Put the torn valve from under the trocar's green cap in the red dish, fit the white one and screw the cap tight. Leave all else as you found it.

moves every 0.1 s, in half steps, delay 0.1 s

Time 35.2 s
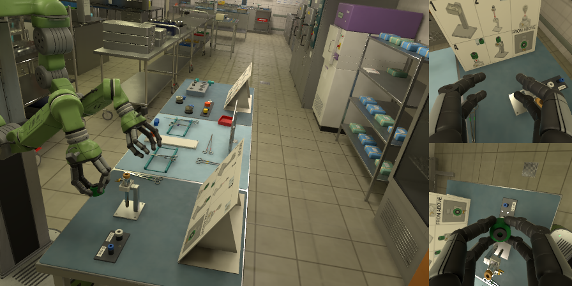C527 R429646442534592480406533488012t519486645i518515646m482512645r482488646e345633474 L456643504561573469454501411052t518534646i518466647m482467647r482534647e362633564

R463494439495532478500t499506498i500490497m500491497r500510496 L462510459497514501500
R462496440495532478500i500488496m500490496r500511496 L463512462497514501500
R459498441496532476500i500489496m500490496 L463512462500516500500
R457496444496532476500 L465510466500514500500
R457496444495532478500 L469508471500512500500
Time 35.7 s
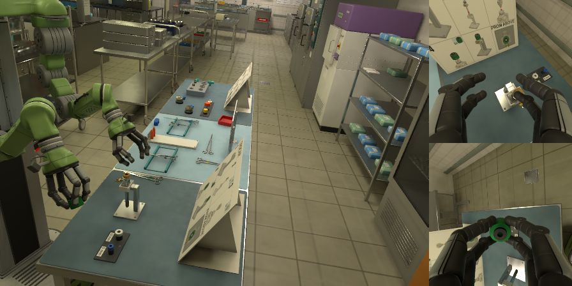C527 R419645423545582464417553516013t519486646i518515646m482512646r482488646e335640473 L445647491555573460441500419052t518534646i518466647m482467647r482534647e359635564

R458496450496528481500t499506498i500490496m500491497r500510496 L470508473500510500500
R465496459496524481500t499507497i500488495m500489495r500512495 L472506477499510502500
R477498476496514488500t499506498i500490496m500491496r500510496 L481504485
hold
hold
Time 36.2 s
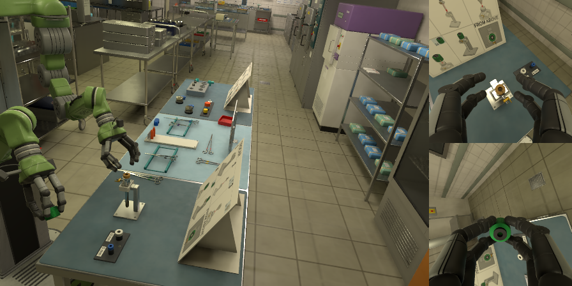C527 R410644410549573452433567532013t519486646i518515646m482512645r482488646e326644474 L438649484551573455434500425052t518534646i518466647m482467647r482534647e358635563

hold
R499498502
hold
R498498503
hold
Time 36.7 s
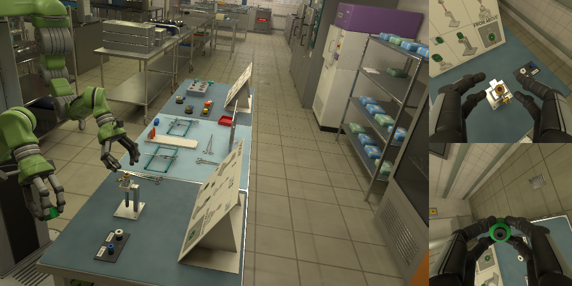C527 R410644410549572451433567532013t519486646i518515646m482512645r482488646e326644474 L438649484551573455434500425052t518534646i518466647m482467647r482534647e358635563

R501498503e502498501 Le504508498
hold
R499498502 L499496502
L499500502t500499500i500502500m500502500r500498500
L508512495t500495500i500505500m500505500r500495500
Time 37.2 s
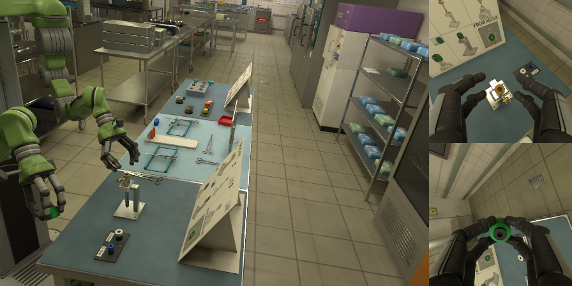C527 R410644410549572451433567531013t519486646i518515646m482512645r482488646e326644474 L438649484551573455434500425052t518534646i518466647m482467647r482534647e358636563

L516528489
L516532489498502499500t500495500i500505500m500505500r500495500
L508530495t500495500i500505500m500505500r500495500
L500516500t500495500i500505500m500505500r500495500
Lt500495500i500505500m500505500r500495500
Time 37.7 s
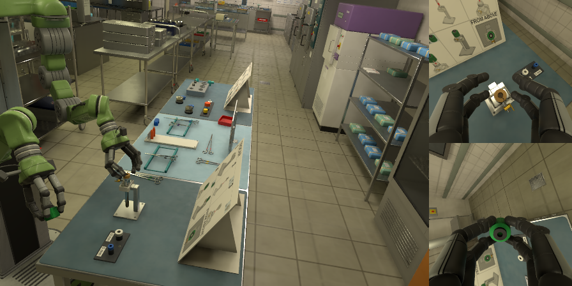C527 R410644410549572451433567532013t519486646i518515646m482512645r482488646e326644474 L441655482551573454433500425040t518528647i518472647m482473647r482528647e359637562

Lt500495500i500505500m500505500r500495500
Lt500495500i500505500m500505500r500495500
Lt500495500i500505500m500505500r500495500
Lt500495500i500505500m500505500r500495500
Lt500495500i500505500m500505500r500495500
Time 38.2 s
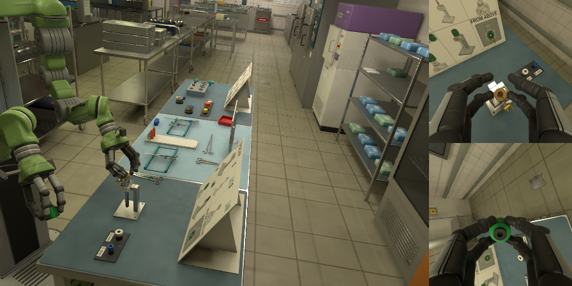C527 R410644410549572451433567532013t519486646i518515646m482512645r482488646e326644474 L441656482551573454433499425023t518519646i518480647m482480647r482520647e359638563

Lt500495500i500505500m500501500r500499500
Lt500495500i500505500
Lt500495500i500505500m500500499r500500499
L499492502t500495500i500505500
L499482502t500495500i500505500
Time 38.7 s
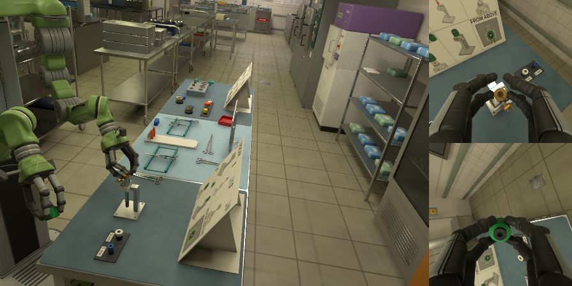C527 R410644410549572451433567531013t519486646i518515646m482512645r482488646e326644474 L441656482551573454433499425009t518512646i518487647m482481647r482519647e359638563

L499472502t500495500i500505500
L499466502t500496500i500505500
L499472502t500499500i500503500
Lt500497498i500505497m500506498r500494498
Lt500494497i500510495m500511497r500489497
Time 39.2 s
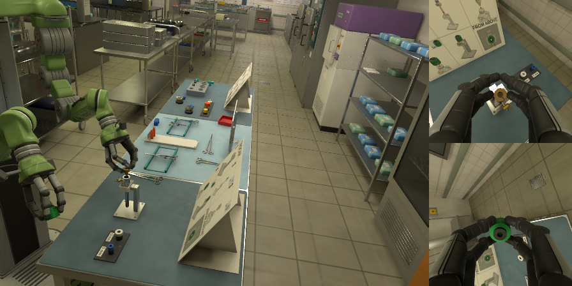C527 R410644410549572451433567532013t519486646i518515646m482512645r482488646e326644474 L441650482551573454433499425000t518506647i518492647m482481647r482520647e360636561

Lt500493496i500510494m500511496r500489496
Lt500498499i500503498m500504499r500496499
hold
Lt500499499i500503499
Li500503499
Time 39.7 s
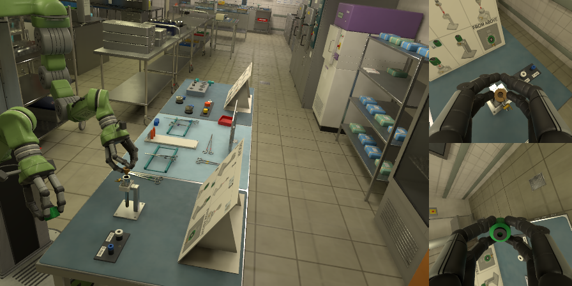C527 R410644410549572451433567532013t519486646i518515646m482512645r482488646e326644474 L441650482551573454433499425000t518506646i518493646m482482646r482519646e360636561

hold
hold
Li500504499
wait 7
L499482502
L499464502
L499456502
L498462503
L498476503
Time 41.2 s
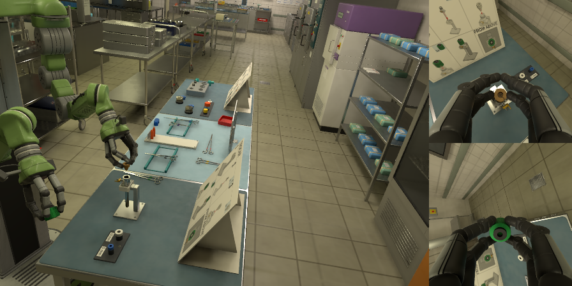C527 R410644410549572451433567531013t519486646i518515646m482512645r482488646e326644474 L441644482551573454433499425000t518506646i518493646m482482646r482519646e361634560

hold
L499498502
hold
hold
B500501500
B500508502
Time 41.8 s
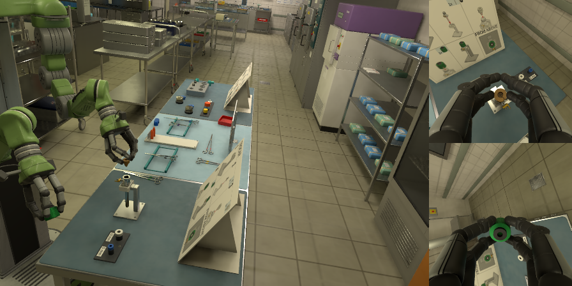C527 R410644410549572451433567532013t519486646i518515646m482512645r482488646e326644474 L441641482551573454433499425000t518506646i518493646m482482646r482519646e362633559

B500518504
R502496508500502500500 B499529507
B499539510
B498547512
L502498508500500500500 B498554513
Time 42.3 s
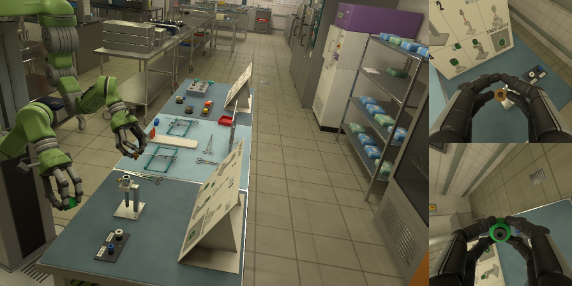C527 R419644425550572452432567531013t519486646i518515646m482512645r482488646e332644485 L448641497552573455435500424000t518506646i518493646m482482646r482519646e366633571

L498498503 B498559514
B498563516
B497564516
B497564516
B498562515
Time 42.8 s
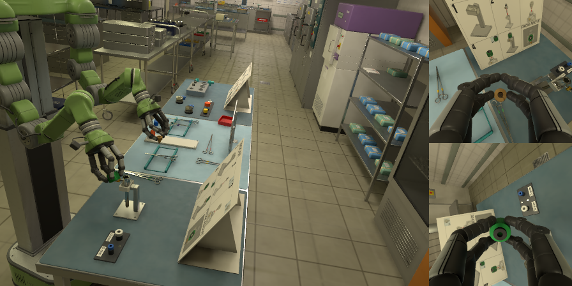C527 R438644462552572455431567527013t519486646i518515646m482512645r482488646e347644515 L463641536554573459440500420000t518506646i518493646m482482646r482519646e377632603

B498558514
B498552513
B498544511
B499535509
B500525507
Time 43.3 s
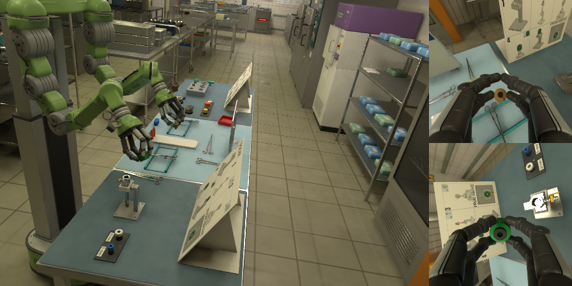C527 R453644495554572457429567523013t519486646i518515646m482512645r482488646e360644544 L475641570556573461443499418000t518506646i518493646m482482646r482519646e385632634

B500515504
hold
hold
hold
hold
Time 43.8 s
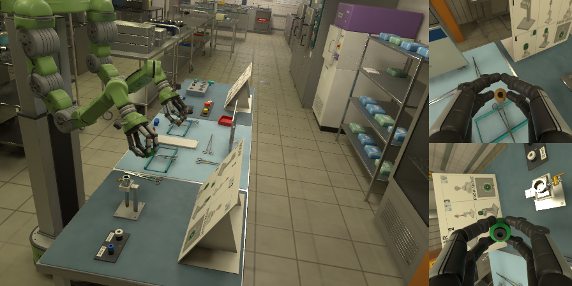C527 R455644500555572458429567523013t519486646i518515646m482512645r482488646e364644552 L477641575557573462444500417000t518506646i518493646m482482646r482519646e387632641

hold
hold
hold
hold
hold
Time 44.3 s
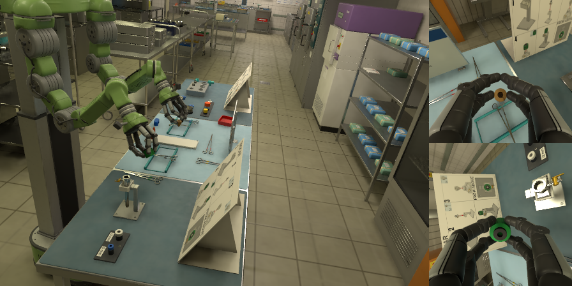C527 R455644500555572458429567523013t519486646i518515646m482512645r482488646e363644552 L477641576557573462444500417000t518506646i518493646m482482646r482519646e387632641

hold
hold
L514504526500494500500
L533512552500488500500
L548518573498482499500
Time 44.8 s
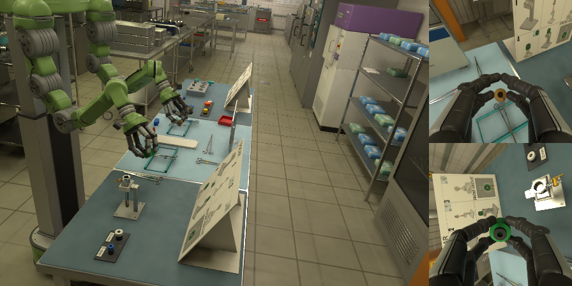C527 R455644500555572458429567523013t519486646i518515646m482512645r482488646e363644552 L479642579558573463447500415000t518506646i518493646m482482646r482519646e388633641

L553522584498478499500
L554522589500478500500
L553522591501478498500
L551520592501476498500
L547520594501476498500
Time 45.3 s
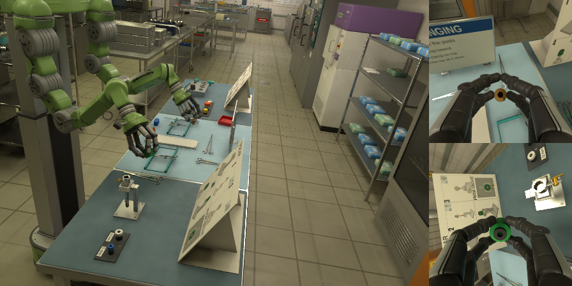C527 R455644500555572458429567523013t519486646i518515646m482512645r482488646e363644552 L493648601564573475464499407000t518506646i518493646m482482646r482519646e389634646

L547520594501478498500
L546522596501478498500
L546520596499478497500
L544520595499478497500
L543520596501478498500
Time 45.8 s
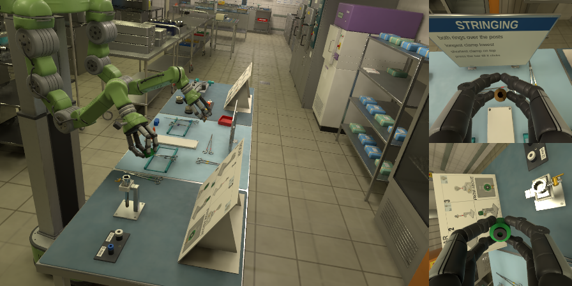C527 R455644500555572458429567523013t519486646i518515646m482512645r482488646e363644552 L506654627568572488483499401000t518506646i518493646m482482646r482519646e393635651

L540518597501478498500
L539518596501480498500
L537518597501480498500
L536518599501480498500
Re503498499 L536516599501480498500e532502520
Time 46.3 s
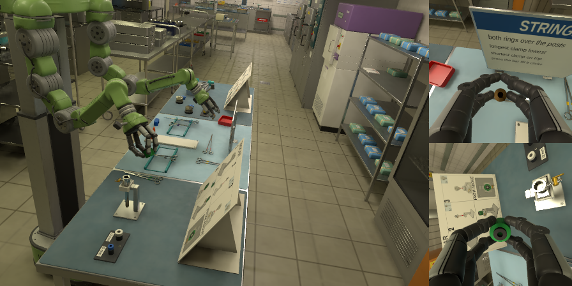C527 R455644500555572458429567523013t519486646i518515646m482512645r482488646e363644552 L518660653569572501502500400000t518506646i518493646m482482646r482519646e399635656

L534518600501480498500
L531516600501482498500
L528516601501482498500
L525516602501482498500
L524516601501482498500
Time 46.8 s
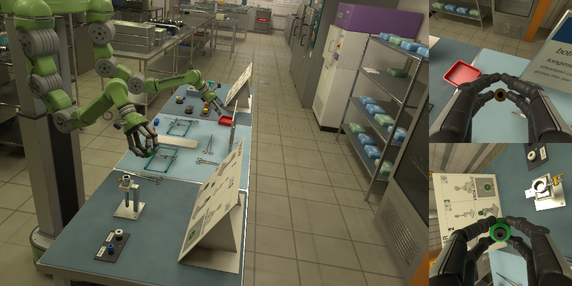C527 R455644500555572458429567523013t519486646i518515646m482512645r482488646e363644552 L526665680569572513518500402000t518506646i518493646m482482646r482519646e407633662

L523514602501482498500
L519514604501482498500
L514514601501482498500
L510512589501484498500
L507508571500488500500
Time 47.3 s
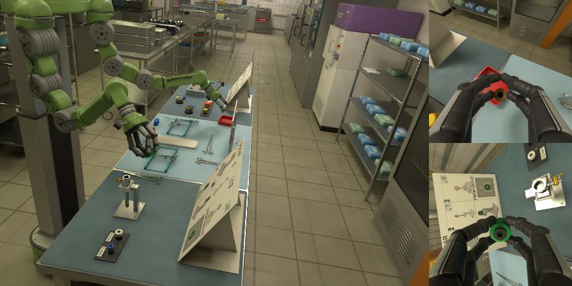C527 R455644500555572458429567523013t519486646i518515646m482512645r482488646e363644552 L532670708566571524534500406000t518506646i518493646m482482646r482519646e415629671

L503502540
L499498513501498498500
hold
hold
hold
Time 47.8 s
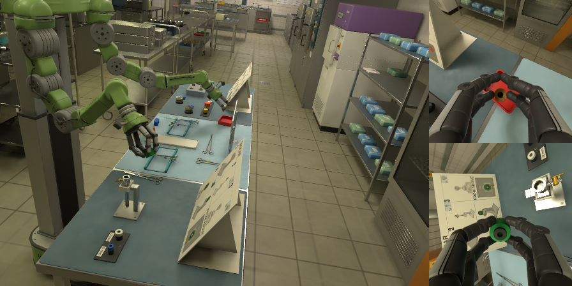C527 R455644500555572458429567523013t519486646i518515646m482512645r482488646e363644552 L533671716566571526537499407000t518506646i518493646m482482646r482519646e418627675

hold
L498496496
hold
hold
L497496498
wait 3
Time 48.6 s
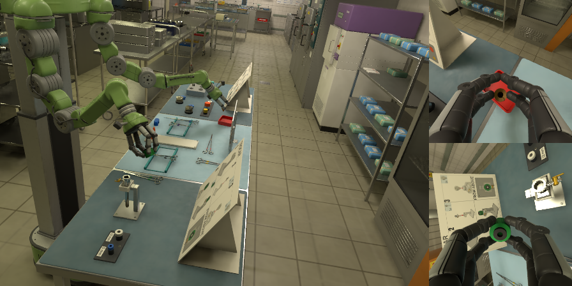C527 R455644500555572458429567523013t519486646i518515646m482512645r482488646e363644552 L533670715566571526538500407000t518506646i518493646m482482646r482519646e418627675

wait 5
Re495488504 L519520500e524474503
L537546502502502501500e546462510
Re500494500 L535566501e548470510
L522578500
L510558499
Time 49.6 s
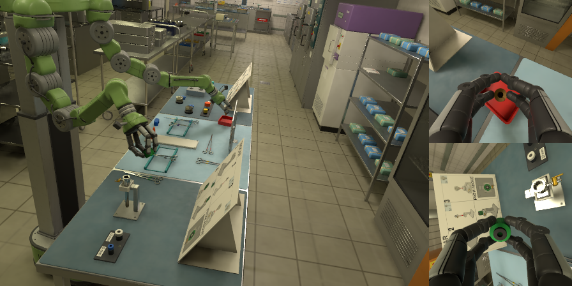C527 R455644500555572458429567523013t519486646i518515646m482512645r482488646e363643552 L538679715565571526537501407000t518506646i518493646m482482646r482519646e425622676

L498536499
L494514498
L494502498
hold
L498498499
